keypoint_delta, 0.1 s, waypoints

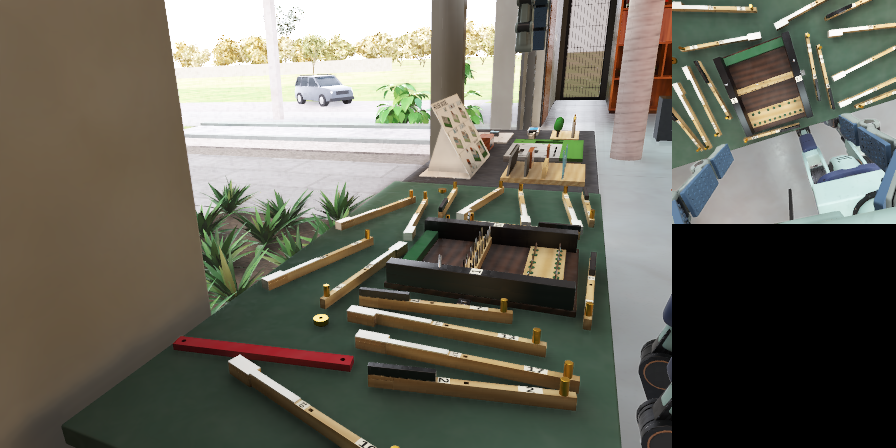R 342 13 925, 0 100 0, 48 0 88, 138. Base. Camera 405, -2 32 95, 100 5 0

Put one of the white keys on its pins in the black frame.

R500501500 B574515531
